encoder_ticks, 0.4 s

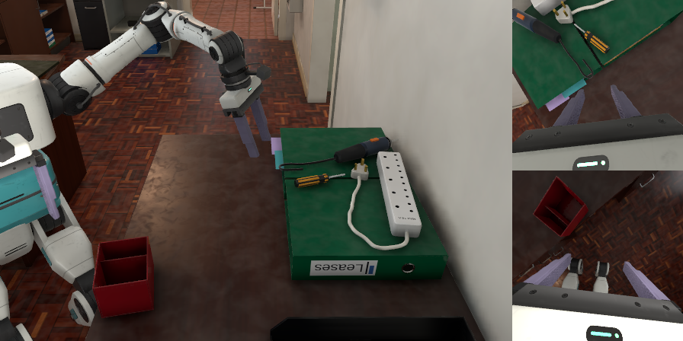R joints 119 20 -92 92 -62 97 -106, 411 -45 928, 1 1 -100, 0 -100 -1, 128. L joints -18 120 19 90 105 -78 31, 474 524 897, 22 19 -96, 34 -93 -11, 64. Torso joints 171. Camera 1143 -156 1445, -59 59 -55, 71 71 -1
3405,2273,1005,3098,1340,3147,840,128,1839,3412,2269,3073,3241,1160,2395,64,171

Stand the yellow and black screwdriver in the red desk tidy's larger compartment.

3418,2379,999,3181,1348,3161,819,128,1726,3492,2285,2979,3181,1284,2556,39,171
